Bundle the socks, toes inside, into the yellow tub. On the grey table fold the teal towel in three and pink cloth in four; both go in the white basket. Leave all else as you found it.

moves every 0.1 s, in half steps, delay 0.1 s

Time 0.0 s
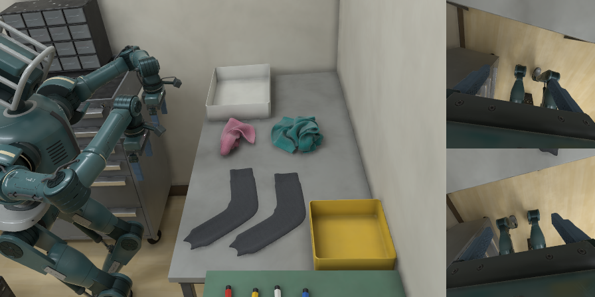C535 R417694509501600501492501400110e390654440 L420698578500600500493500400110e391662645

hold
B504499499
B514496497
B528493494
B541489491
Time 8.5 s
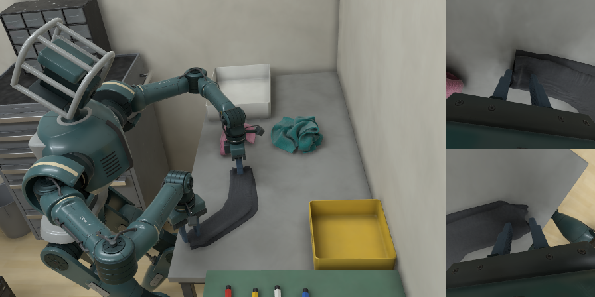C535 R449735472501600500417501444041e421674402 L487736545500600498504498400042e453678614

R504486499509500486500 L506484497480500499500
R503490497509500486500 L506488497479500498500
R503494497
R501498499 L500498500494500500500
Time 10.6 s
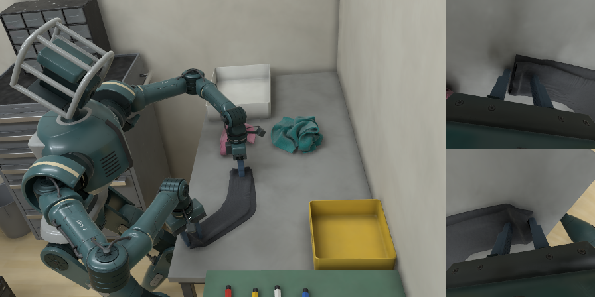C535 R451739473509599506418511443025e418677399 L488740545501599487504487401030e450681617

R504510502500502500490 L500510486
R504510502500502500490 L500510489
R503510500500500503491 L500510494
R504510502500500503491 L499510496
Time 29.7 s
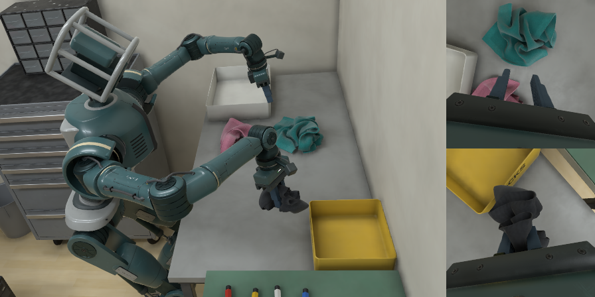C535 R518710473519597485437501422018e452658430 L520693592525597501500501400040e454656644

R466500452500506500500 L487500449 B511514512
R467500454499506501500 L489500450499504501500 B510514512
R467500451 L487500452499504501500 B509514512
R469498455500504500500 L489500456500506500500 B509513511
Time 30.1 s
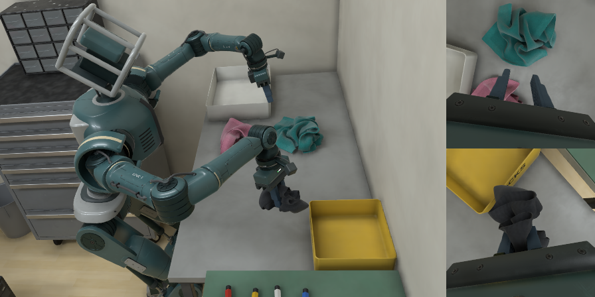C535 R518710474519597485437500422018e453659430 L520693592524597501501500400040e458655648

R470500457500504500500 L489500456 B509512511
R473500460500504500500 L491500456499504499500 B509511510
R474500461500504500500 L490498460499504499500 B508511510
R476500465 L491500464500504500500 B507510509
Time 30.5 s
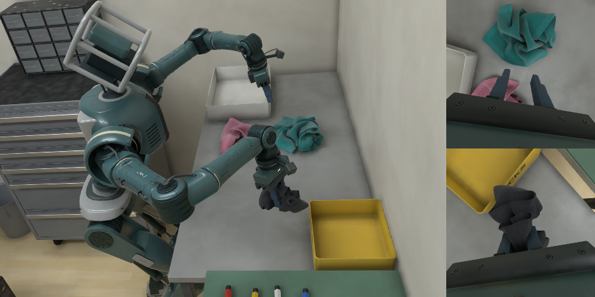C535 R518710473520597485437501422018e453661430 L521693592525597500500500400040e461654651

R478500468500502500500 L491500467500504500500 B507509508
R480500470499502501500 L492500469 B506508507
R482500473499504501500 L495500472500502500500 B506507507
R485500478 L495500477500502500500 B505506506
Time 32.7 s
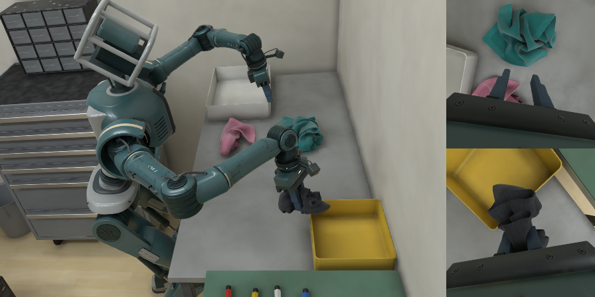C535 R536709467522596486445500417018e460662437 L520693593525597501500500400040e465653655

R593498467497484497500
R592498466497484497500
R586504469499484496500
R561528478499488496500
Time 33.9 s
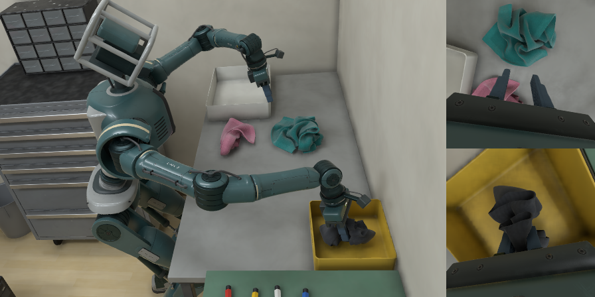C535 R562734458527596488458500409018e474674450 L520693593525597500500500400040e465653655

hold
hold
hold
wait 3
R500500500500500500528 L500498500500500500506
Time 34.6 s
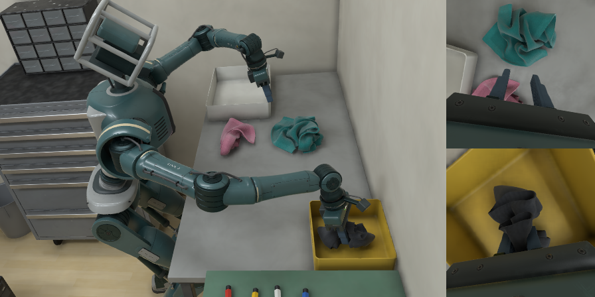C535 R562735458527596488458500409018e474674450 L520693593525597500500500400040e465653655

R500498500
L500496500
R500496500
R500496500 L500496500
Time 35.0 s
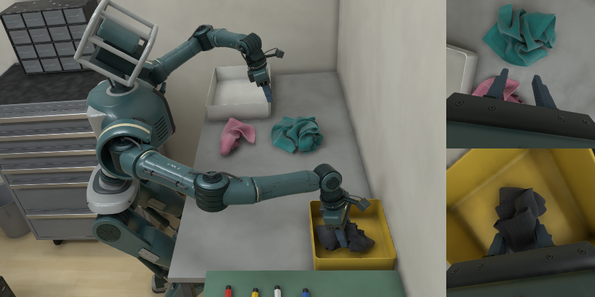C535 R562735458527596488458500409046e474674450 L520693593525597500500500400046e465653654

R500494500
R500478500e500484497 L500500500
R500458500e497476497 L500504500
R497432503e496466496 L500506500
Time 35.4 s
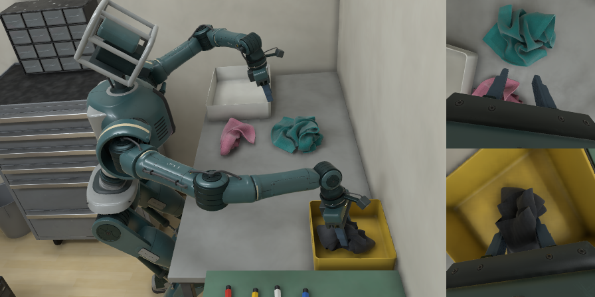C535 R562730458527596488458500409046e473671450 L520693592525597500500500400046e465653654

R493418510 L501506501500498500500
R486422535503502500500 L504512510499492501500
R481442565506506500500 L508520517497486503500
R476470594508508503500 L513528526496478504500
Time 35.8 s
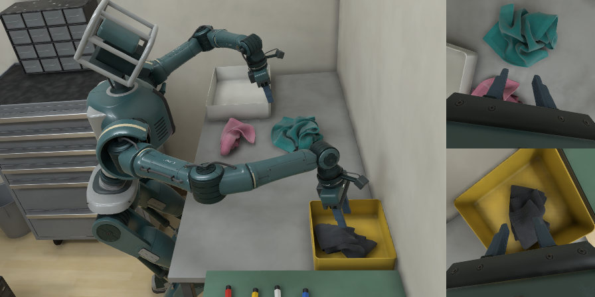C535 R559715465527596489456502410046e472664449 L521695594524597501506499400046e465654655

R473490614510510505500 L516528532494472505500
R472500622511512503500 L517526536494468505500
R472500622511512503500 L517522536494468505500
R471502624511512503500 L519520534497468506500
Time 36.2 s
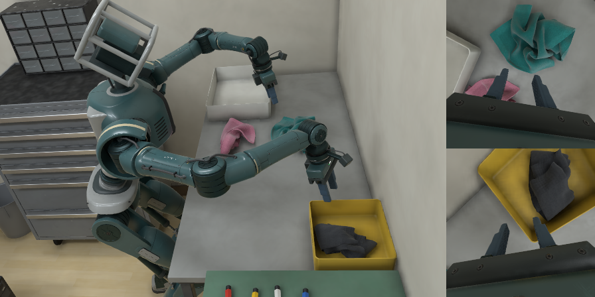C535 R553714489524597494449507414046e475663453 L525701601520598502527496404046e464657657

R471502624513512505500 L519522534497466506500
R472502622513512505500 L517522533497466506500
R472500622511512503500 L517520533497468506500
R472500622511512503500e524494552 L517520533497470506500
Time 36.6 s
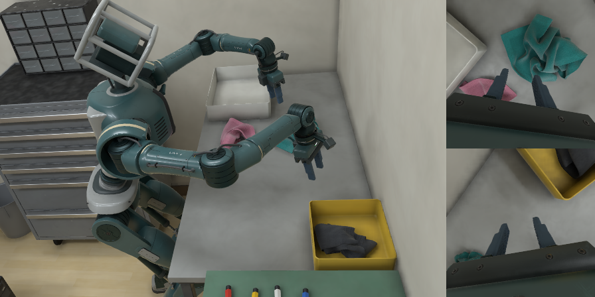C535 R547714515521598500442513420046e481663463 L529705608515599503549495413046e464660657

R471500624513510505500e524496557 L517520536498468504500
R471500624513510505500e525494567 L517520536498466504500
R472502622510512505500e521502569 L516522534498468504500
R474500621510512505500e519504573 L517520533498468504500
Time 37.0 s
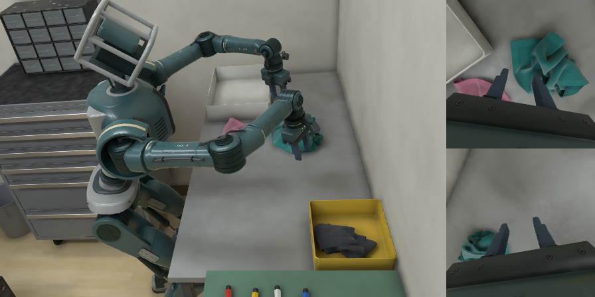C535 R540714541518598507435517426046e486662476 L532709615511599505568496427046e465662657

R473502619511512506500e515504574 L517522533498468504500
R473512614510510505500 L516532532500472503500
R476524603508508503500 L516544529500476503500
R482548577507506502500 L512562522500484503500
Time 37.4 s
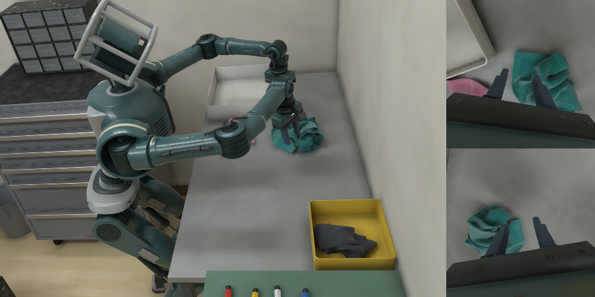C535 R534716564515598512429519432046e488664492 L536716622507600506582498443046e466664656

R490566548 L507576513
R494564525 L501570507
R495548515 L503550506
R497524508 L501526501500500497500
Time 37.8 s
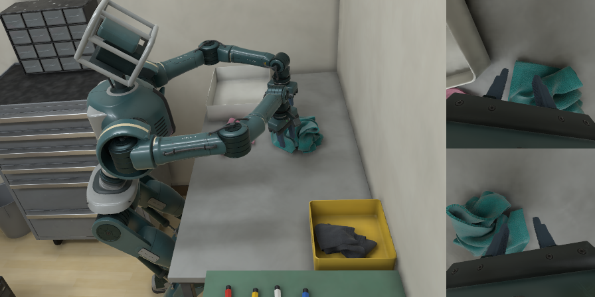C535 R533729572515598513428520433046e489671498 L537729624506600506584498445046e466670656

R500508503 L500508500
hold
hold
R504516499500500500486 L500518500501500501496
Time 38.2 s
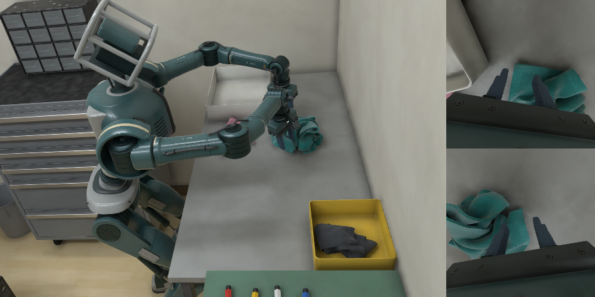C535 R532730572515598514428520433046e489671498 L537730624507600506584497445046e466671657

R507534502 L500534500
R507540502 L500542500
R504536502 L501536501
R500526500 L500528500
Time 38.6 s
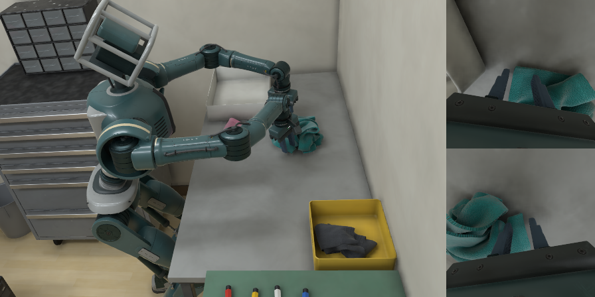C535 R534737573515598513428520434032e489675500 L537738624506600507584498445042e467674656

R500520500 L500520500
R500510500 L500510500
hold
hold
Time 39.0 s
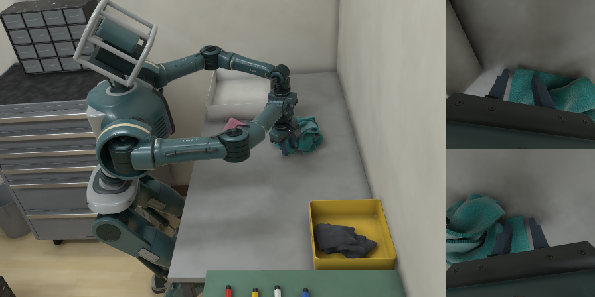C535 R534738573515598514428520434032e489676500 L537739624507600506584498445042e467675656

R501508501500500500468 L501508499500500503460
L501508499500500503460
R506510503 L501510499501500501463
R507508504 L500510500
R507508504 L500510500
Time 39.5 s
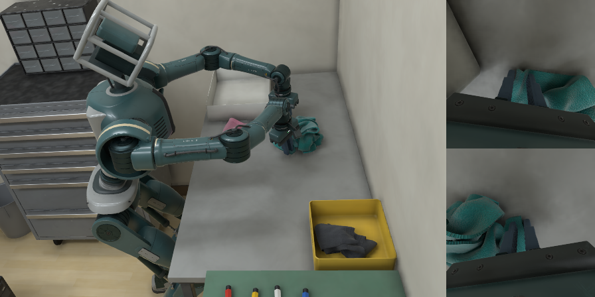C535 R534739573515598514428520433007e489676500 L538739623507600506584497445015e467675655

R504508504 L501510501
L501510501
R503510503
L501510501
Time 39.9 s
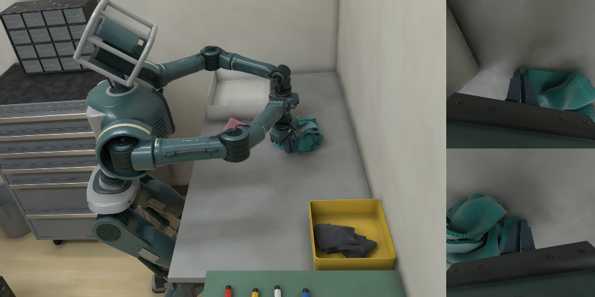C535 R534739573515598514428521434005e489676501 L538739623507600506584498445005e467675654

hold
hold
R503490497499502501500 L501492499
R504468496497504500500 L503468497499498499500
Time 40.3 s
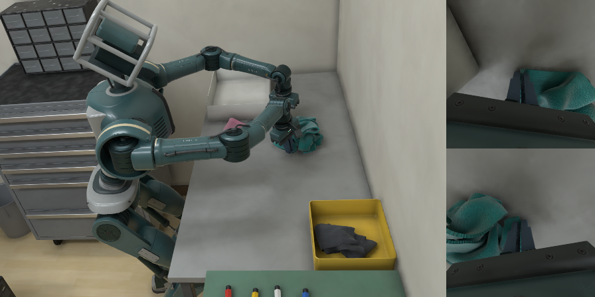C535 R535738573515598514428521434004e489676501 L538739623507600507584498445004e468675654

R506438492500506497500 L504436493499496496500
R505414485500506494500 L503410489499494493500
R509396475500510492500 L505396482499490490500e499450501
R512388472500514492500 L506390478499488487500e493444501
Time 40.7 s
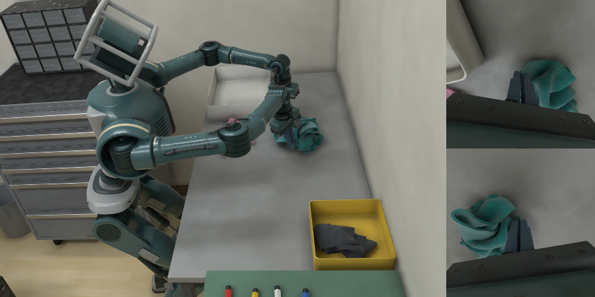C535 R536722570520597513426523437003e489667497 L539723621511599506586493449004e467668655

R512384469502516490500 L508386476499486484500
R511386468500516489500 L506384475498486483500
R514384468502516487500 L508382473495486483500
R515386466502516487500 L508388473496486484500
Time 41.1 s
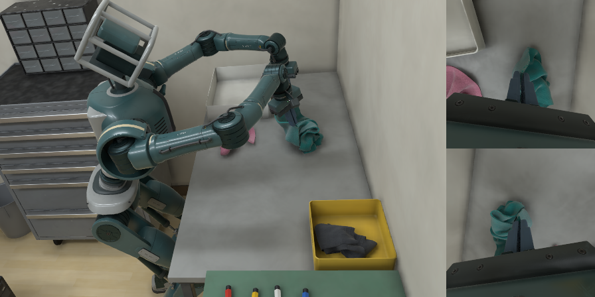C535 R539698564529595511421530446003e487655492 L540698616522597506589482458004e466657654

R515388464503518486500 L509388472495484483500
R515390458503520486500 L509388469495482480500
R515390458505520485500 L508390468494482479500
R517390457505520485500 L508392468494484479500
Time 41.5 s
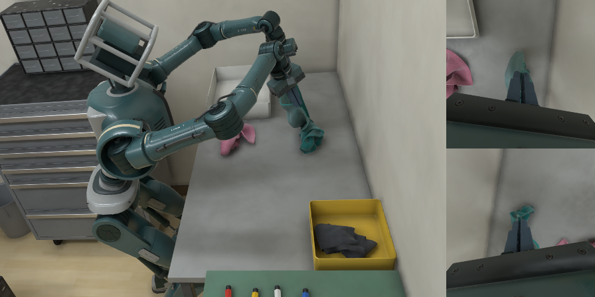C535 R542675555539591509418539458003e483644488 L542675609534594506590469470004e465647650

R518390455506520483500 L509390469492484477500
R517390457508520485500 L511390468491482479500
R515390455508518485500 L509390466491482479500
R517390454508518482500 L509390466491484479500
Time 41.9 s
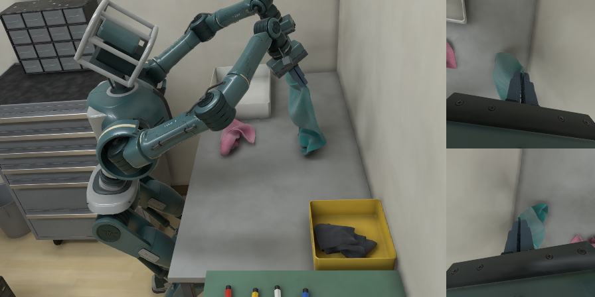C535 R545651546550586507418550472003e478635485 L544652603548588505587454483004e465637643

R518392452509520480500 L509392466489484477500
R518396452509520480500e475456496 L511396465488482476500
R517404454509518483500 L509404466488484476500
R515416458509516483500 L508416471488486478500
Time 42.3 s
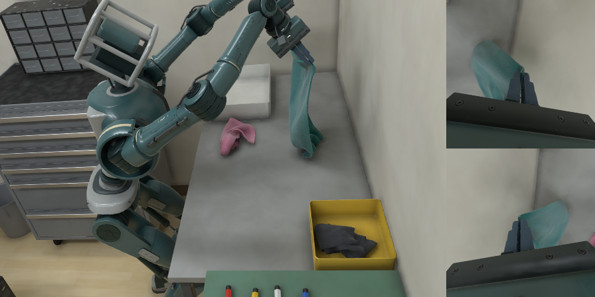C535 R549630536562579505422562486003e473626485 L545630595561579505579439497004e463628634

R512438469507512487500 L508438476491490484500
R509456480505510490500 L506456483495492489500
R505478490503506494500 L503476492
R502492496 L501492499499498496500
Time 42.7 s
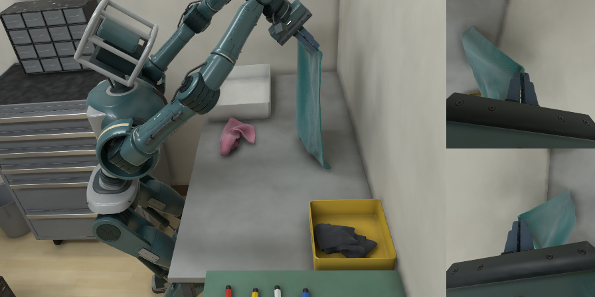C535 R551620531567574504426567494003e471623486 L546620592567574505574433505004e462624628

L501500501499500499500
hold
hold
hold
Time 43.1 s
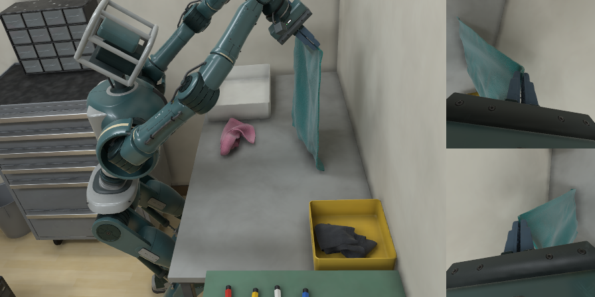C535 R551620531567574504426567495003e471623485 L547620592567574505574432505004e462624628

hold
hold
hold
hold
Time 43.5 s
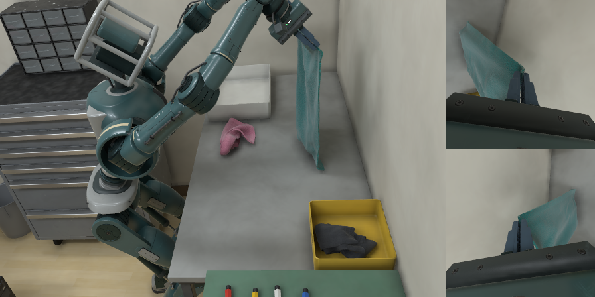C535 R551620531567574504426567495003e471623485 L547620592567574505574433505004e462624628

hold
hold
hold
hold
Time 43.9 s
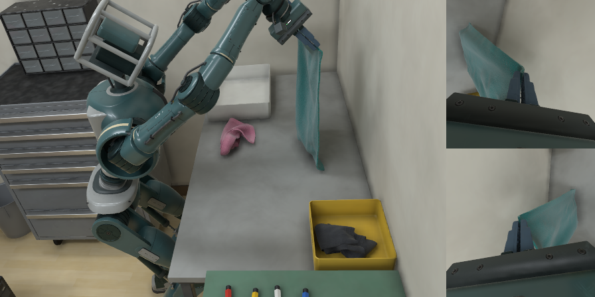C535 R551620531567574504426567495003e471623485 L547620592567574505574433505004e462624628

hold
hold
hold
hold
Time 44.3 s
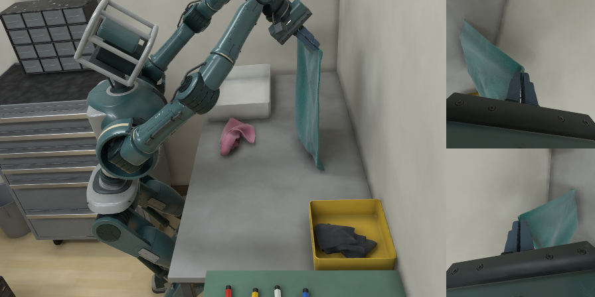C535 R551620531567574504426567495003e471623485 L547620592567574505574433505004e462624628

hold
hold
hold
hold
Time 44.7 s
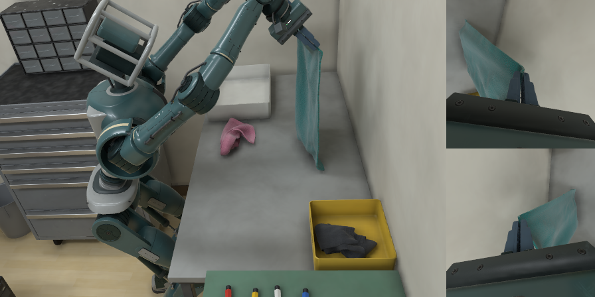C535 R551620531567574504426567495003e471623485 L547620592567574505574433505004e462624628

hold
hold
hold
hold
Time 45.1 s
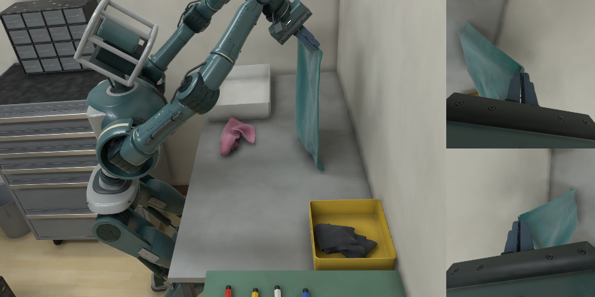C535 R551620531567574504426567495003e471623485 L547620592567574505574433505004e462624628

hold
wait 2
B497497496
B490490486
B480482473
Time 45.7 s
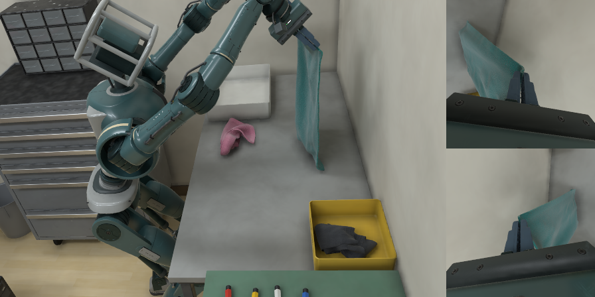C535 R550620530567574503426567495003e468623483 L547620590567574504574433505004e462624625

B472476463
R496496496 B470474460
B473476464
B481482474
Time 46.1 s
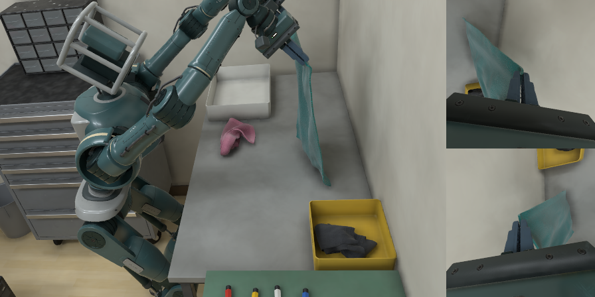C535 R536619503568574497426568503003e449623464 L538620563567574497574432497004e458624607

B491492488
hold
hold
hold
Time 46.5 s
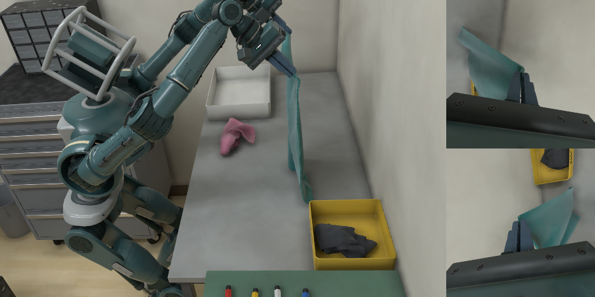C535 R531620495567574494426568505003e445623461 L536620556567574495574432495004e457624604

hold
hold
hold
hold
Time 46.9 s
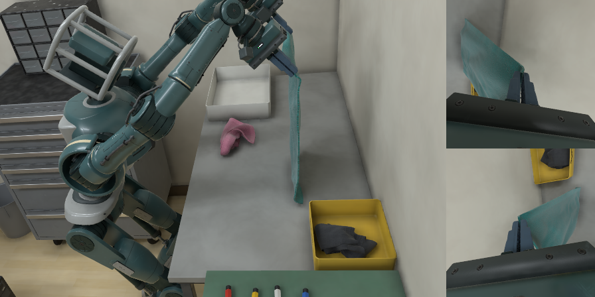C535 R531620495567574494426567505003e445623461 L536620556567574495574433495004e457624604

hold
hold
hold
hold
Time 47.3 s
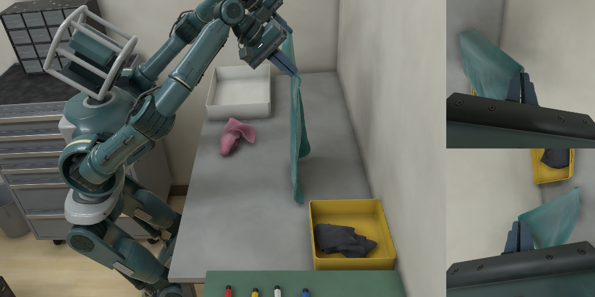C535 R531620495567574494426567505003e445623461 L536620556567574495574433495004e457624604

hold
hold
R484512498501500501500 L486512500
R468526495501500504500 L469524499500502503500
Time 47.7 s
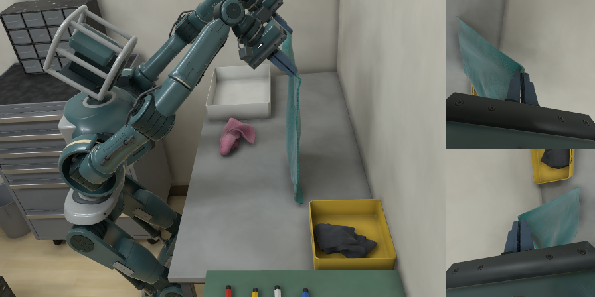C535 R531620495567574494426567505003e445623460 L535620556567574495574432495004e457624605

R445536494503500506500 L446534501501502507500
R428540499503500509500 L428538502501500510500
R416542505503502511500 L416540505501500510500
R412542509501502513500 L411540505501500513500
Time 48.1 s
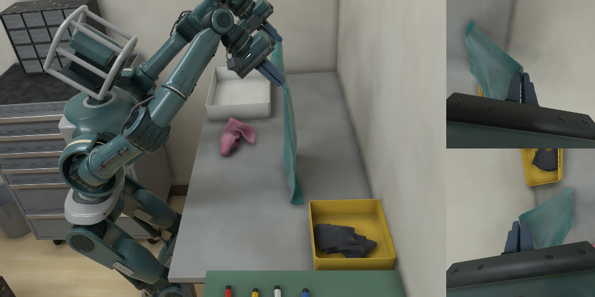C535 R519627495564577495424564506003e441626448 L523628556564577495577436494004e456626616

R411540510501500513500 L411540507500500514500
R413544507501500516500 L413544507500500514500
R422556505502500517500 L422556505501502516500
R435570507502500517500 L435570504502502517500e486504532
